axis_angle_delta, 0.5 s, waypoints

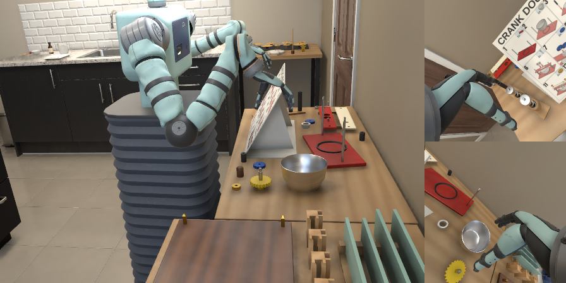R 400 -208 254, 0 0 -100, 100 0 0, 81, tips 13 -10 103, 20 89 104, 5 90 105. L 283 476 231, 0 0 -100, -100 0 0, 81, tips 13 10 103, 18 -89 104, 3 -89 105. Base. Camera 485 -1367 605, -22 91 -36, 98 21 -7

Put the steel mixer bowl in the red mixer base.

right position: 0.0 0.1 0.0; index: 0.0 0.0 0.0; middle: 0.0 0.0 0.0
left position: 0.0 0.1 0.0
base: 3.3 -6.1 4.2
